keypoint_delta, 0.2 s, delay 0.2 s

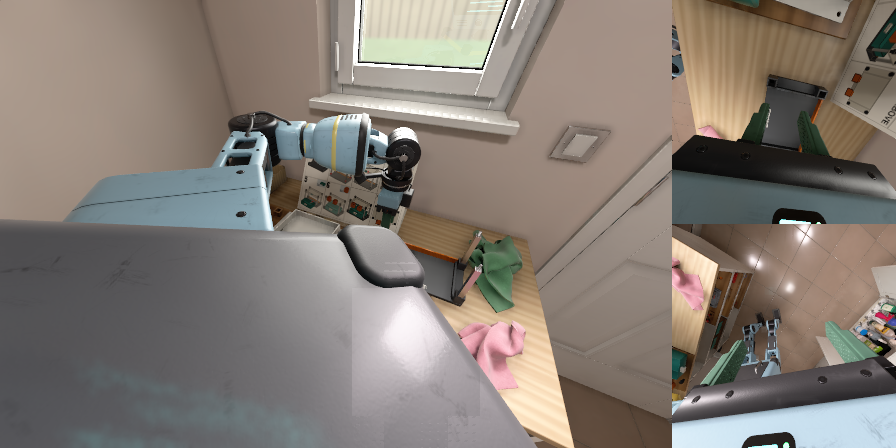R 346 126 -274, 0 100 1, 31 1 -95, 110. L 139 404 453, 0 100 -1, 43 0 90, 40. Base. Head 72 42. Camera 584, 0 67 75, 100 0 0

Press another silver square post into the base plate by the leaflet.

R500500500 L414498556498500500498500500 B500500500
